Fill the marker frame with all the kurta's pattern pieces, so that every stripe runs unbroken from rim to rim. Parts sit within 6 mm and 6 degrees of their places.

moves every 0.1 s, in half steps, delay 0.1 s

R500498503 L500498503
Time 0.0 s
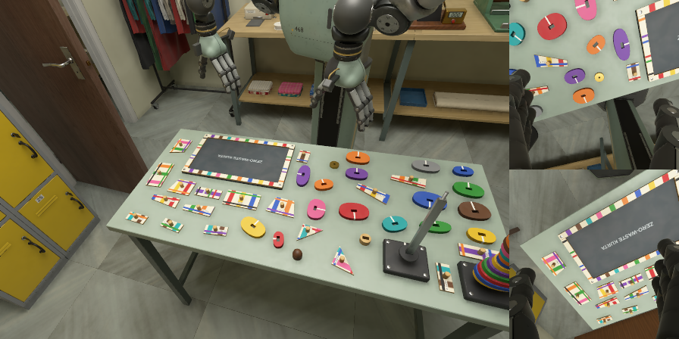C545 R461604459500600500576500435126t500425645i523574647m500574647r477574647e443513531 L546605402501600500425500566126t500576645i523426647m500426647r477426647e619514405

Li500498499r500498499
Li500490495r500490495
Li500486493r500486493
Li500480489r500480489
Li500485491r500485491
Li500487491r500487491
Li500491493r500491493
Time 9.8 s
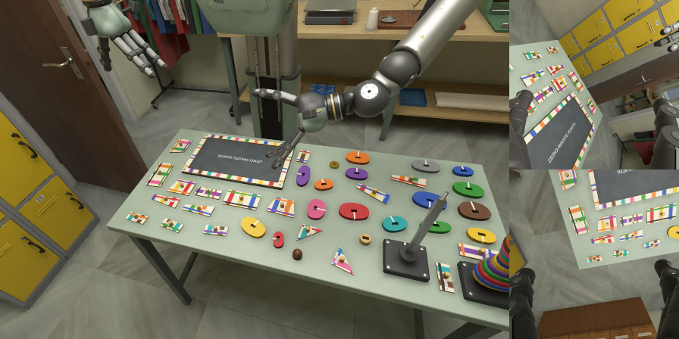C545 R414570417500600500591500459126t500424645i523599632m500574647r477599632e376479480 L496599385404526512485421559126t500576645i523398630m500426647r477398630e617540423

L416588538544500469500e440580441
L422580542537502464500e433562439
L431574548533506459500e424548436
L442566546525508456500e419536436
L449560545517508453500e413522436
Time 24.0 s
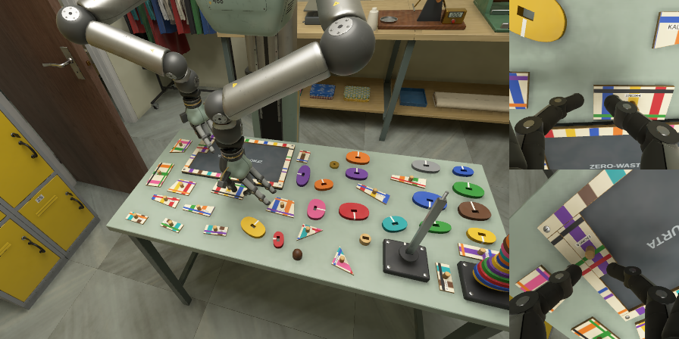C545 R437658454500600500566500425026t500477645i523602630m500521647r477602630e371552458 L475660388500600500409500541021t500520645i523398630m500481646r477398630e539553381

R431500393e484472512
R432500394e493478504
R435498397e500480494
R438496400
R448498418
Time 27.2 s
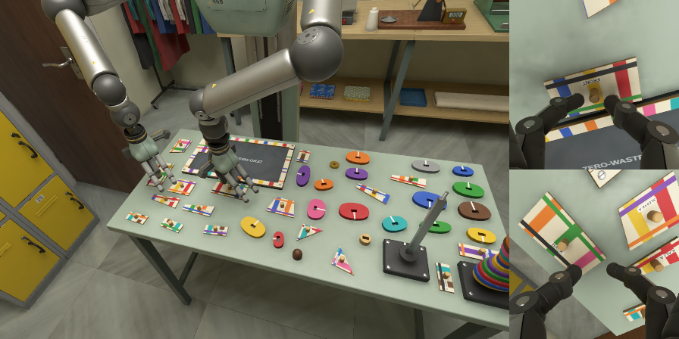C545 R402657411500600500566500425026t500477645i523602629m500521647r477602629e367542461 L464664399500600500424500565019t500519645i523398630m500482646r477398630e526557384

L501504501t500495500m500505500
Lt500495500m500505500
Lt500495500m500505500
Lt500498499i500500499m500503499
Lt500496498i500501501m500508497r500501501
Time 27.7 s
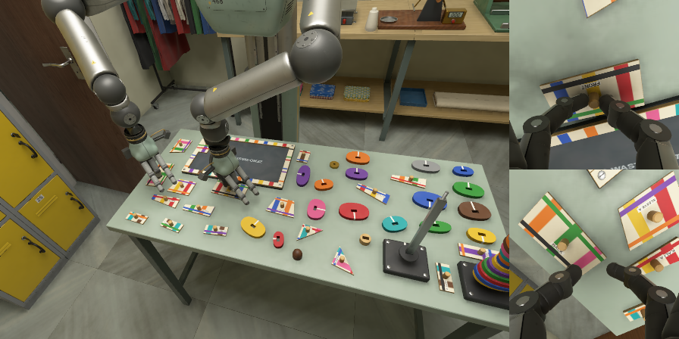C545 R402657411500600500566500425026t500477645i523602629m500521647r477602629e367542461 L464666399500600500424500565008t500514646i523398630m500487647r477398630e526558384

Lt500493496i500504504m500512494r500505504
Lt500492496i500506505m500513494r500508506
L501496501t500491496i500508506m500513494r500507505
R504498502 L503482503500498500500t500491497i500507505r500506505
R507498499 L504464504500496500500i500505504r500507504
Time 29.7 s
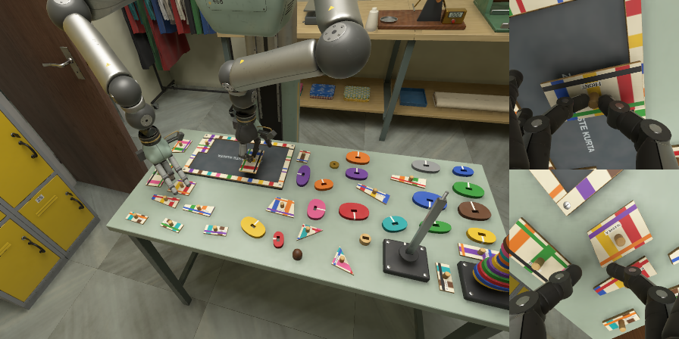C545 R414657407500600500566500425026t500477645i523602629m500521647r477602629e373544454 L485656422500600500452500412007t500513645i523420644m500488647r477423645e538555382

R516500497 L532498536500422500500e510508502
R517498498 L532500536500422500500e511516503
R519498497 L533500537500420500500e500500500
R519498497 L532498539500420500500e496498498
R516498497 L530498537500422500500e501508501
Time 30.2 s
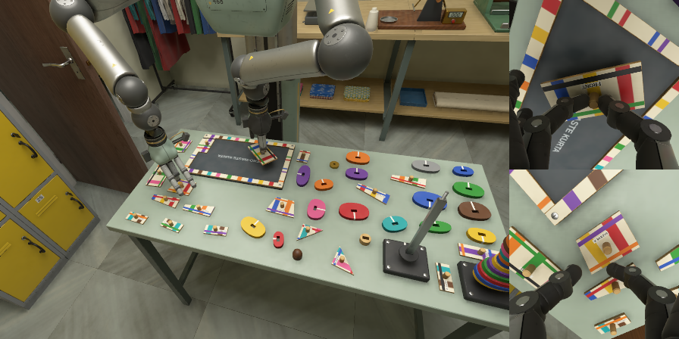C545 R418657406500600500566500425026t500477645i523602629m500521647r477602629e376544451 L493656431500600500516500401007t500513645i523421645m500488647r477423645e539556382

R516500497 L530500537501426499500
R516498497 L529500533501430499500
R514498498 L524504527500442500500
R510500499 L517510519500460500500
R507508502 L508520512500478500500
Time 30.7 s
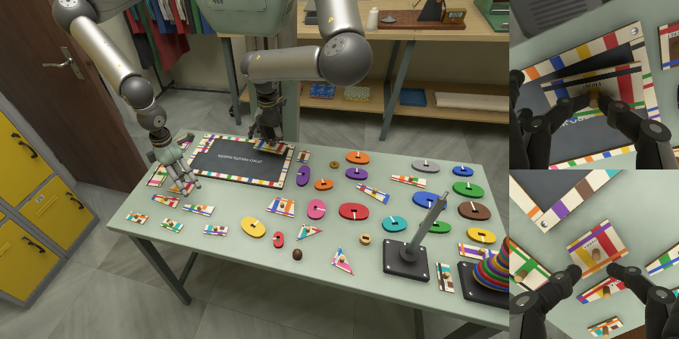C545 R423657405500600500566500425026t500477645i523602629m500521647r477602629e378545449 L501656440500600501576500434007t500513645i523421645m500488647r477423645e540561383

R504514502 L504528507500488500500
L503518503
R500502500 L501506501
hold
L500498503
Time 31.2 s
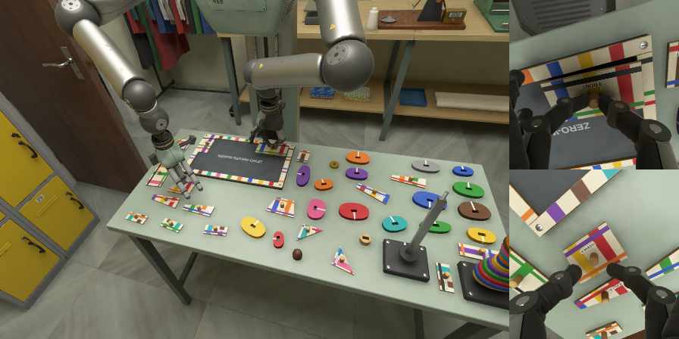C545 R423659404500600500566500425026t500477645i523602629m500521647r477602629e380547448 L502661441500600501581500441007t500513645i523421645m500488647r477423645e542565385

hold
hold
L499498501
hold
hold
L500498503
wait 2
R501512501t500504500m500496500 L500502503499498501500
R500524500t500505500m500495500 L500504503499496501500
R500526503t500505500m500495500 L501508501500496500500
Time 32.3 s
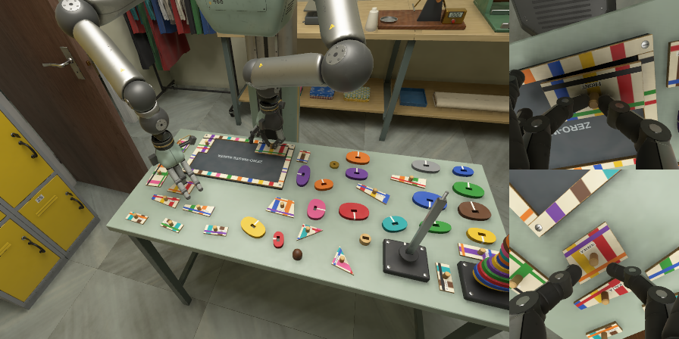C545 R423660404500600500566500425025t500478645i523602629m500521647r477602629e380547448 L501661441500600500581500441007t500513645i523421645m500488647r477423645e542565385

R499520501t500505500m500495500 L501510501
R500512503t500505500m500495500 L503510503
R500506503t500505500m500495500 L504506504t500494498m500511496
Rt500505500m500495500 L504504504t500498500m500504499
Rt500501500m500499500 L503502503t500501500m500499500
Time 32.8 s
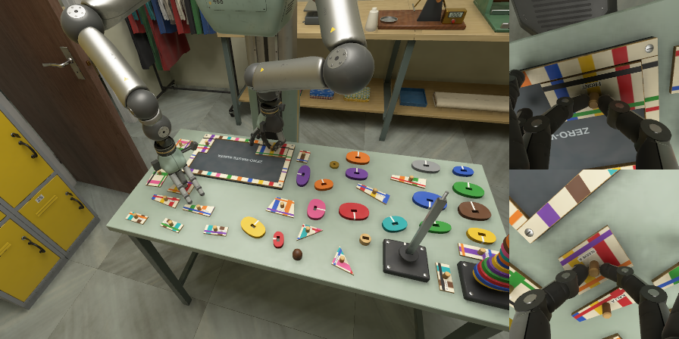C545 R423665404500600500566500425011t500485645i523602629m500513647r477602629e381551448 L502664442500600500582500442007t500513645i523421645m500488647r477423645e543567386

R501498501t500503498i500499500m500494497r500499500 L503500503
Rt500506497i500497503m500489495r500497503 Lt500501499
Rt500508496i500494505m500487494r500494505 Lm500499500
Ri500494505r500494505 Lt500503500i500497499m500497500r500497499
Rt500508497i500494505r500494505 Lt500507500i500490495m500493500r500490495
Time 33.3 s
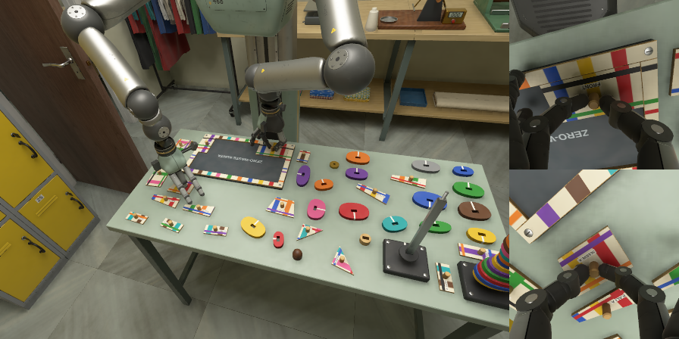C545 R423666404500600500566500425007t500486645i523600632m500512646r477600632e381551448 L502664442500600500582501443011t500515645i523421645m500486647r477423645e543567386

Ri500494505r500494505 Lt500508500i500484491r500486492
Ri500493505r500493505 Lt500506500i500485491m500495500r500486492
Li500487491r500488493
R501496501 L500496500i500492493r500491494
R501480501i500496502r500496502 L501482499i500495495r500492494
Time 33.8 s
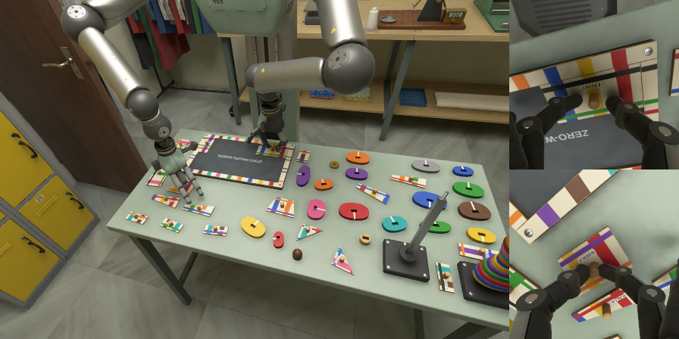C545 R423666404500600500566500425007t500487644i523590639m500512646r477590639e381551448 L502664442500600500582501443025t500522645i523403634m500479647r477406636e543567386

R503464503e497474497 L506468498i500496496r500494495e496474490
R511458503i500496502r500496502 L518468487499502501500i500498498
R521460505i500495502r500495502 L538478471499504501500
R539468505 L567488446497506500500
R552480504500498500500i500495502r500495502 L589496426496508501500i500498498
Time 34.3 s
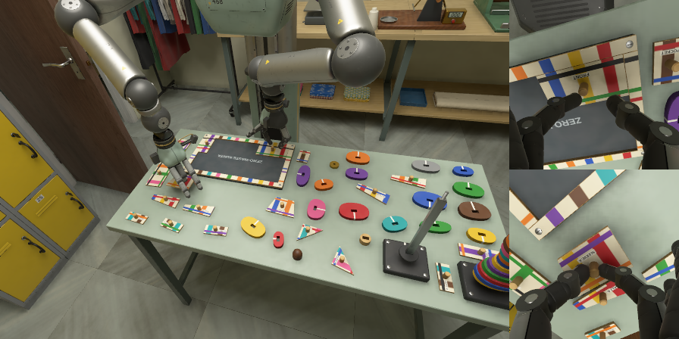C545 R425658405500600500566500425007t500487644i523584642m500512646r477584642e380546448 L506658438499600500581501441026t500523645i523403634m500479647r477398630e550561384

R558492505i500496502r500496502 L601500418497510503500
R560496508 L603500414497510503500e680438573
R559498509 L603500414497510503500e656440588
R555500507 L601498415496512504500
R555500507500498500500 L603498414494512502500i500495496
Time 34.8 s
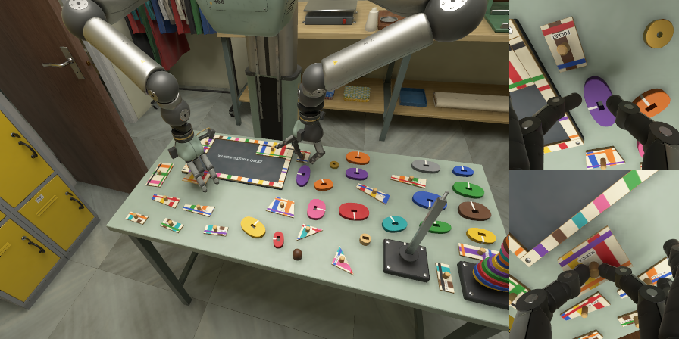C545 R441655406500600500566500425007t500487644i523578645m500512646r477578645e388547442 L532658416497600498576501435026t500523645i523405635m500479647r477398629e595547399

R558500508 L603498414494512502500
R558500508e542502478 L601498412497512503500
R558498508e545504479 L603498414497510503500i500496496
R556498506e545508481 L601498415494510502500i500497497
R556500506 L600498414494510502500i500497497
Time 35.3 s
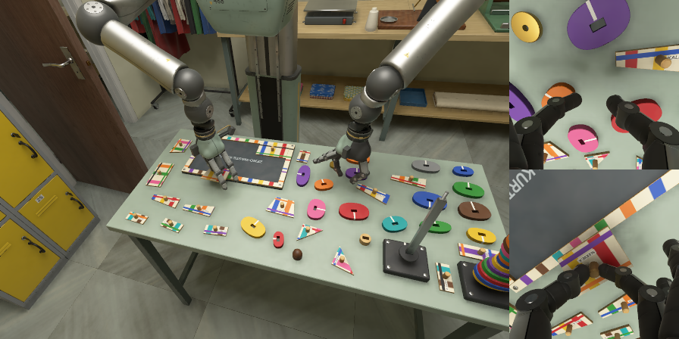C545 R456655407500600500567500426007t500487644i523578645m500512646r477578645e399548437 L559658392493600495569501428026t500523645i523400632m500479647r477398629e617539422

R556498506 L598498418497510503500
R556498509500498500500 L598498418497510503500
R558500508 L600498416497510503500
R558500508 L598498415497510503500
R556498506 L598498415496510501500
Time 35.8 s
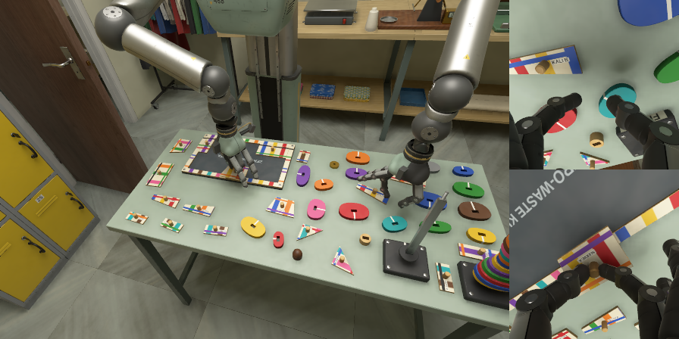C545 R472655409500600501568500426007t500487644i523578645m500512646r477578645e411551433 L587658368489599493562501421026t500523645i523401632m500479647r477398629e619538426

R558498508497498500500 L600498416494510502500
R555498507 L592498426497508503500
R555498507e556502493 L586498431499506501500e451518433
R553498506e556500493 L577502436497506500500
R551500506 L570502440496506501500
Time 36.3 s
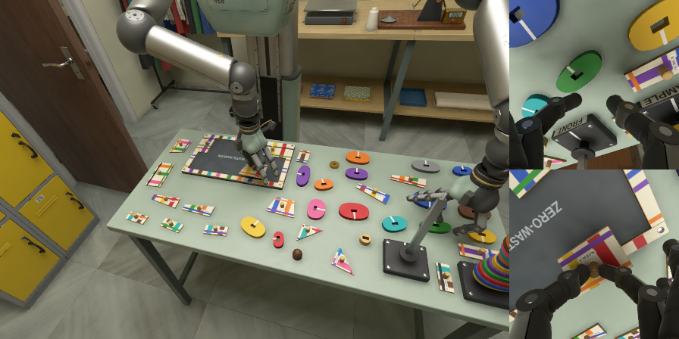C545 R486655410500600500568500427007t500487644i523578645m500512646r477578645e424553431 L610659348485598492555502417026t500523645i523401632m500479647r477398629e610542413

R541504507 L556504458
R528510507 L540502470497502500500
R514522506 L525500483e455552476
R505528503 L513498494
R500518503 L504496499
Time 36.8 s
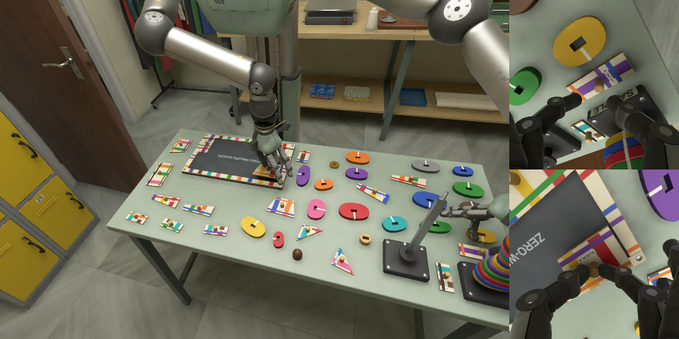C545 R498658411500600500568500427007t500487644i523578645m500512646r477578645e434556431 L626661334483598491551501414026t500523645i523401632m500479647r477398629e596553401

hold
hold
R499498501
hold
hold
L495496507
